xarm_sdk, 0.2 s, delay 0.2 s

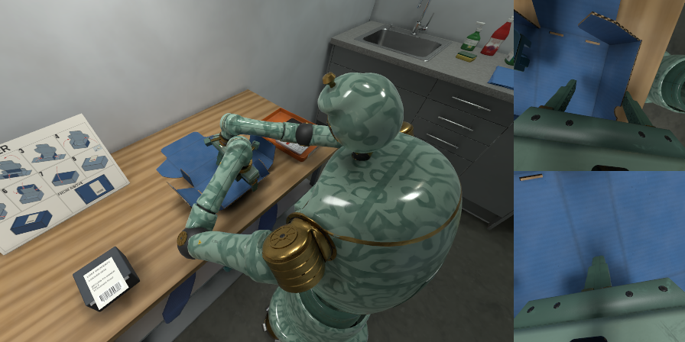R 633 21 817, 21 26 -94, 98 -5 20, 0. L 449 39 864, 12 -23 -97, -99 1 -13, 81. Base. Camera 30 428 1551, 46 -49 -74, -72 -69 1
right.set_servo_cartesian([633.5, 21.5, 816.9, 167.8, -15.4, 90.6])
right.set_gripper_position(0)
left.set_servo_cartesian([449.2, 39.0, 863.8, -172.4, -12.9, -92.5])
left.set_gripper_position(627)
base.move(0.0, 0.0, 0.0)

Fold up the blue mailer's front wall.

right.set_servo_cartesian([630.5, 21.4, 804.6, 169.3, -15.2, 90.1])
left.set_servo_cartesian([470.7, 40.0, 832.8, -177.7, -16.4, -91.7])
left.set_gripper_position(395)
base.move(0.2, 0.0, 0.0)
